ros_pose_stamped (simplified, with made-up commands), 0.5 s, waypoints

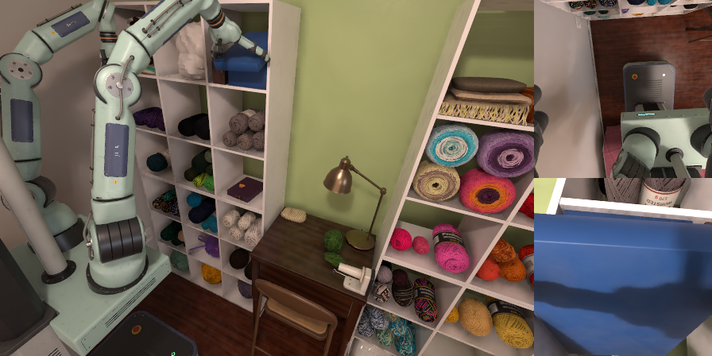R 667 -269 848, 76 -4 -64, 1 100 -4, 152, tips 0 -107 167, 15 107 166, -15 103 170. L 490 224 708, 0 0 -100, 0 -100 0, 152, tips 0 92 177, 15 -91 178, -15 -91 178. Camera -235 -813 922, 79 36 -49, 44 -90 4
right_pose: {position: {x: 0.6673, y: -0.2692, z: 0.8483}, orientation: {x: -0.003, y: 0.907, z: -0.022, w: 0.421}}
right_gripper: {position: 0.1523}
right_thumb: {thumb_x: 0.0000, thumb_y: -0.1066, thumb_z: 0.1666}
right_index: {index_x: 0.0152, index_y: 0.1074, index_z: 0.1661}
right_middle: {middle_x: -0.0152, middle_y: 0.1032, middle_z: 0.1697}
left_pose: {position: {x: 0.4898, y: 0.2245, z: 0.7075}, orientation: {x: 1.000, y: 0.000, z: 0.000, w: 0.000}}
left_gripper: {position: 0.1523}
left_thumb: {thumb_x: 0.0000, thumb_y: 0.0920, thumb_z: 0.1766}
left_index: {index_x: 0.0152, index_y: -0.0906, index_z: 0.1780}
left_middle: {middle_x: -0.0152, middle_y: -0.0906, middle_z: 0.1780}

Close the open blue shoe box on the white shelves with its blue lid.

right_pose: {position: {x: 0.6676, y: -0.2691, z: 0.8445}, orientation: {x: 0.000, y: 0.907, z: -0.017, w: 0.422}}
right_thumb: {thumb_x: 0.0000, thumb_y: -0.0926, thumb_z: 0.1739}
right_index: {index_x: 0.0152, index_y: 0.0992, index_z: 0.1697}
right_middle: {middle_x: -0.0152, middle_y: 0.0866, middle_z: 0.1771}
left_pose: {position: {x: 0.4898, y: 0.2247, z: 0.7075}, orientation: {x: 1.000, y: 0.000, z: 0.000, w: 0.000}}
